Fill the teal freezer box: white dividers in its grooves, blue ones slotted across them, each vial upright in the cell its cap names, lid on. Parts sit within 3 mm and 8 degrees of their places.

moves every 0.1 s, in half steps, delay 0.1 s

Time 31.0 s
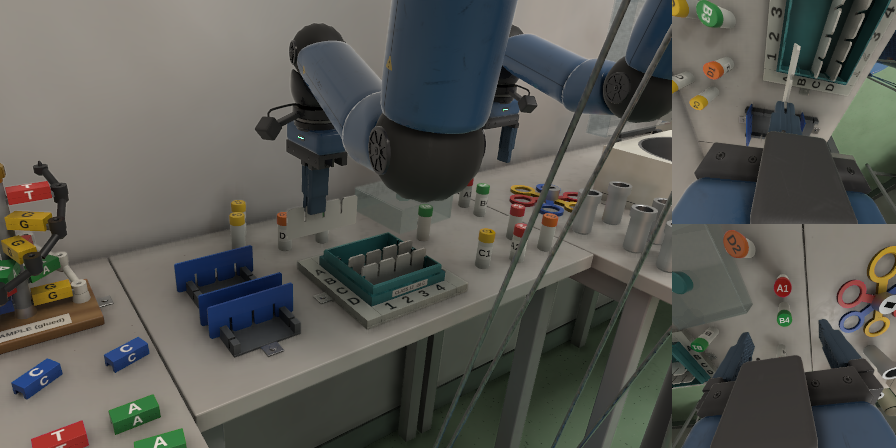C525 R578586511500600500583500556094e605531436 L495583438499600499556500417002e520534363

L576540528
L543534515
L517520504
L504510501
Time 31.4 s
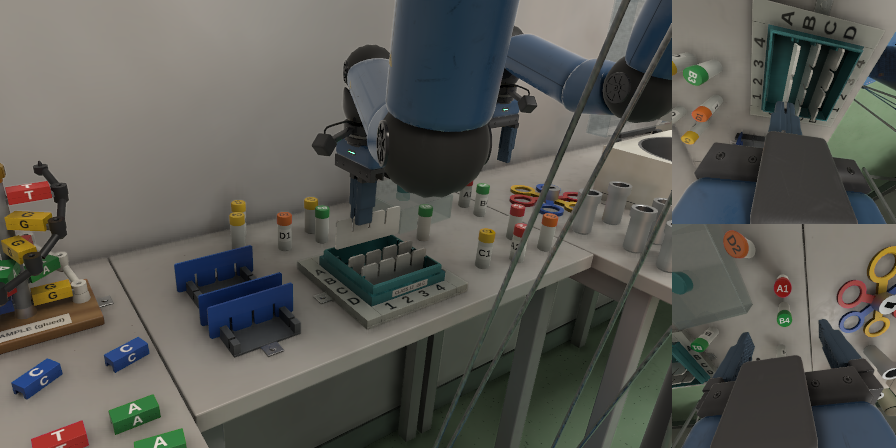C525 R578586511500600500583500556094e605531436 L511590444499600499556500417002e521534365

hold
hold
hold
L501504503
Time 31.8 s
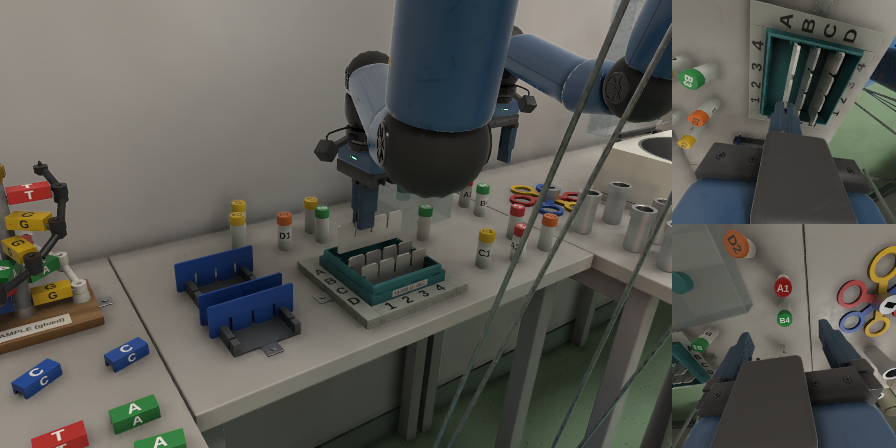C525 R578586511500600500583500556094e605531436 L512591444500600500556500417002e522534365

L501510503
L499514502
L500518500
L500528500
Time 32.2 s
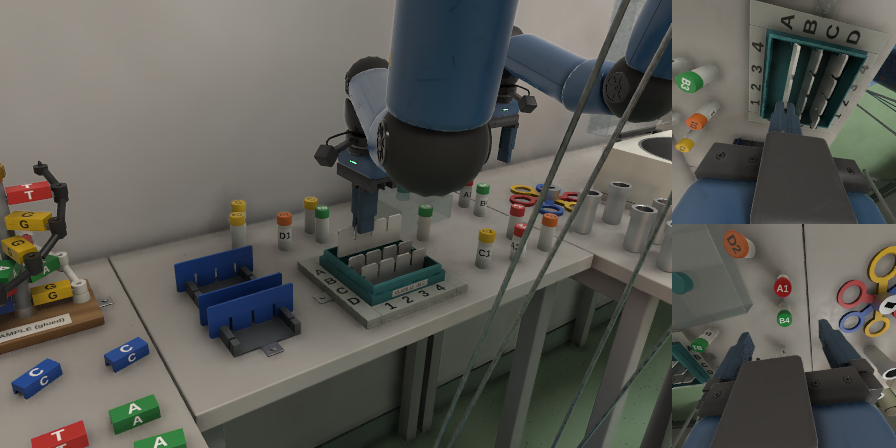C525 R578586511500600500583500556094e605531436 L512594445500600500556500417002e521534366

L500536500
L500534500
L500526500
L500514500
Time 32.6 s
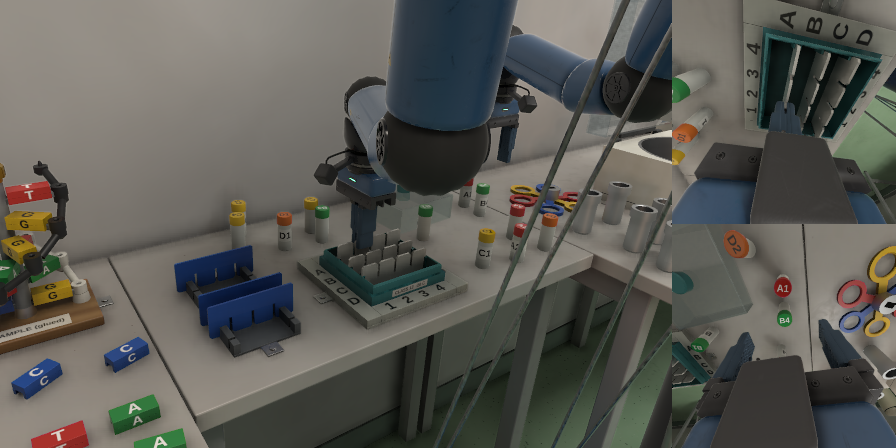C525 R578586511500600500583500556094e605531436 L512601445500600500556500417002e521533366

hold
hold
L500500500500500500516
hold
hold
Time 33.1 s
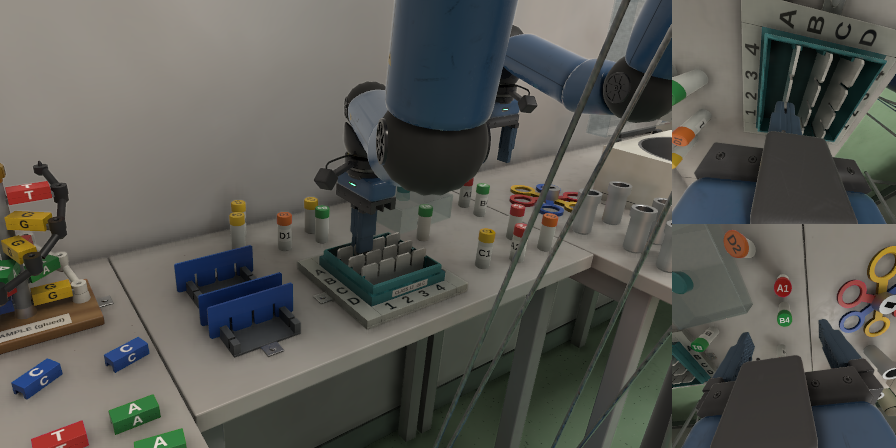C525 R578586511500600500583500556094e605531436 L512602445499600500556500417002e521533366

hold
hold
hold
hold
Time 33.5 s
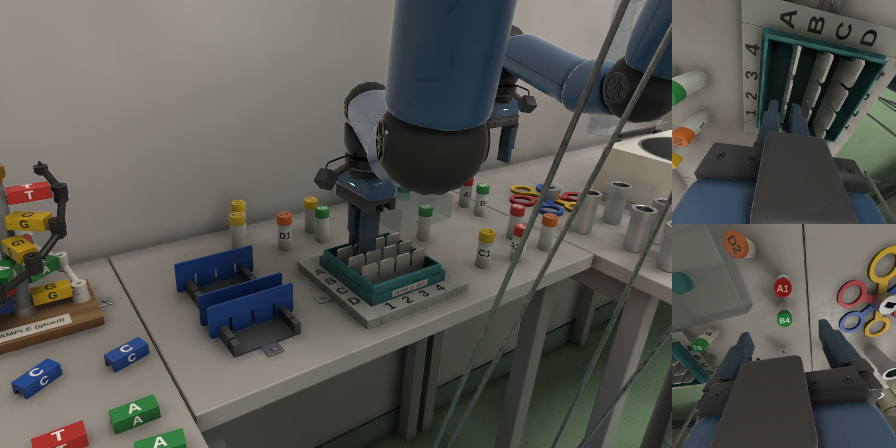C525 R578586511500600500583500556094e605531436 L512602445499600500556500417018e521533366

hold
hold
L499470497500500500520
L491444492
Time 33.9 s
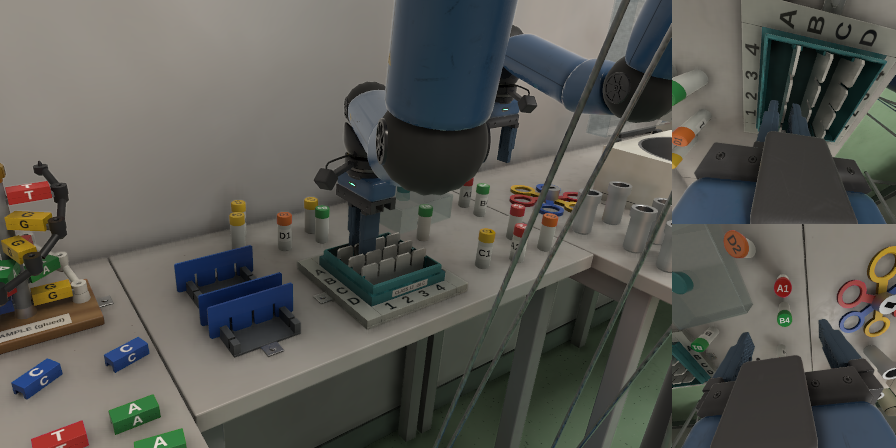C525 R578586511500600500583500556094e605531436 L512602445499600500556500417018e521533366

L465450466
L438470438
L421484421
L416492418
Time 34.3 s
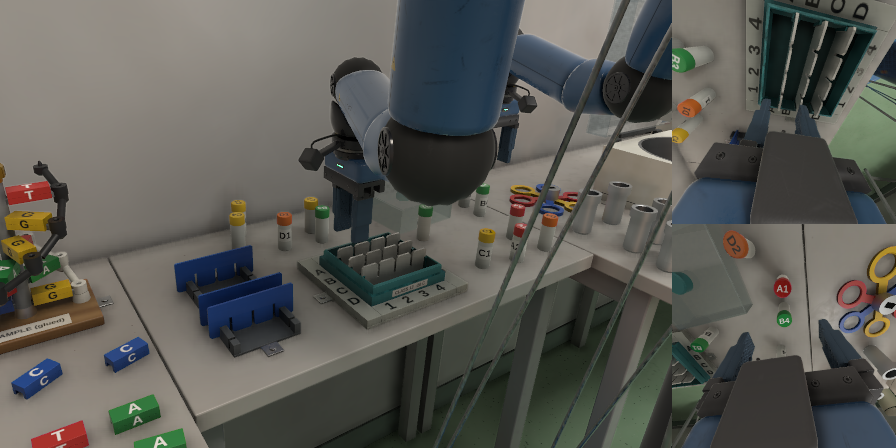C525 R578586511500600500583500556094e605531436 L505593438500600500556500417038e522534360

L414498417
L414502417
L414506417
L417510419
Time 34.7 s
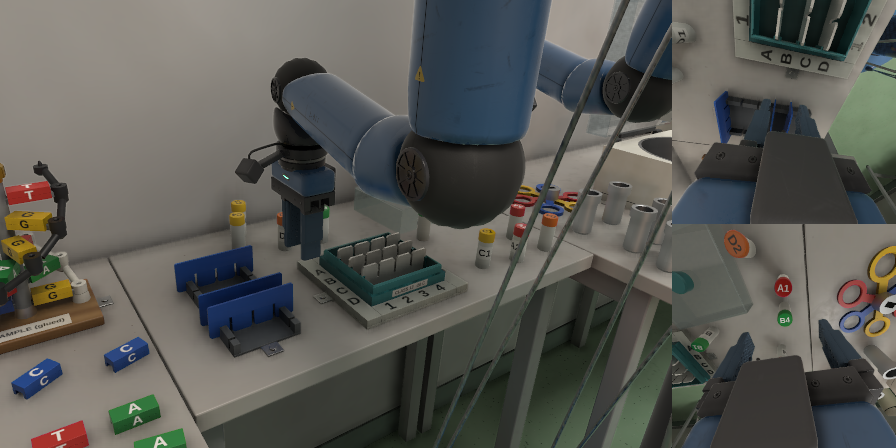C525 R578586511500600500583500556094e605531436 L486592420500600500556500417038e525534350

L428514431
L444520444
L465518466500502500500
L484514484
